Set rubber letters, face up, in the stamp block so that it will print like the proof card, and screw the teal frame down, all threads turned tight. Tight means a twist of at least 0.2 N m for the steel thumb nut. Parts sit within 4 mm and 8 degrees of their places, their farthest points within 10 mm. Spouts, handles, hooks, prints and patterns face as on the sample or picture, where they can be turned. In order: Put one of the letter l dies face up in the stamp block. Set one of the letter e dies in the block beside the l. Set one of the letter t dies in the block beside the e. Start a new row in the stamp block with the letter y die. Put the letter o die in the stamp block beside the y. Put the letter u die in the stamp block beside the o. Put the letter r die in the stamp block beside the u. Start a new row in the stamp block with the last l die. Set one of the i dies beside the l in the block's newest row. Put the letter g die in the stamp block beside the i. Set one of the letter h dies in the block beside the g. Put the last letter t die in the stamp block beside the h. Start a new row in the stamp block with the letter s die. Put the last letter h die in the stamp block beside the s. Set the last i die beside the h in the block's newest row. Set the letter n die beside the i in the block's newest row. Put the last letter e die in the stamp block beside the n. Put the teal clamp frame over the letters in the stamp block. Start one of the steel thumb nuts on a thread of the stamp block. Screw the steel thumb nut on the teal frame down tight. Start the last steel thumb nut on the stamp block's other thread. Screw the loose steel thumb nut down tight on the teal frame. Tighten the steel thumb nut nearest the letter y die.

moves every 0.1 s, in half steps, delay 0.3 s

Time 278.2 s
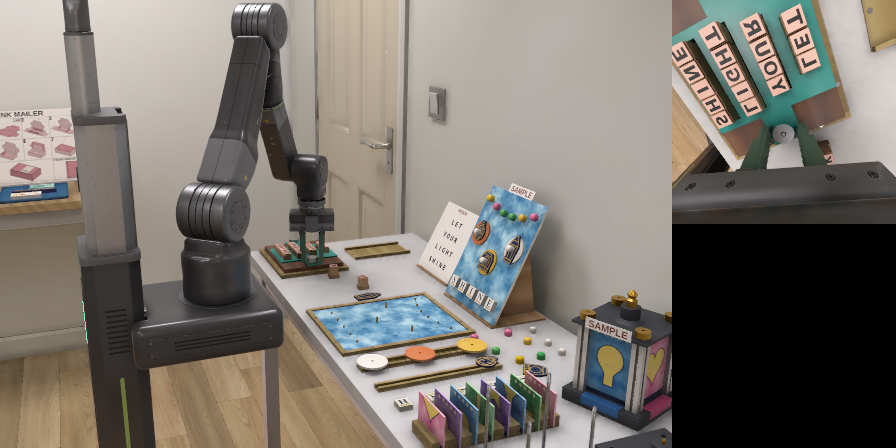C515 R484649700500600500600500502033e458505677

R499482498
R499470498
R495458496500500500518
R488444495
R477432492
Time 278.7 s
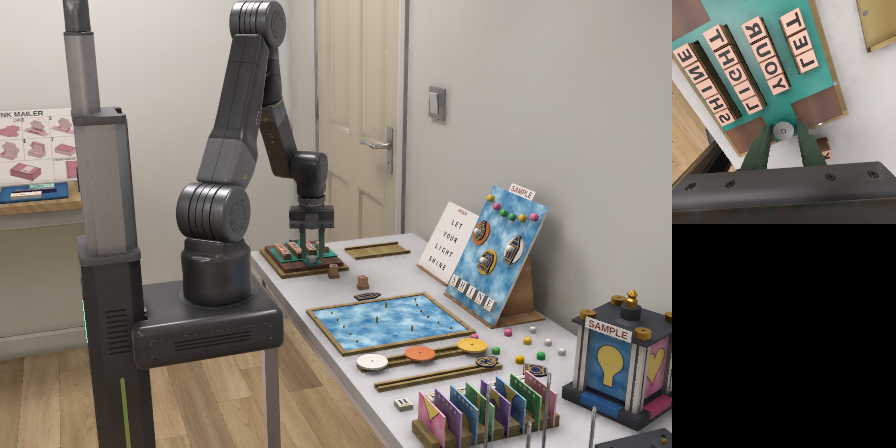C515 R484644700500600500600500502033e457503674

R467422486
R464420483
R462424484
R468438488
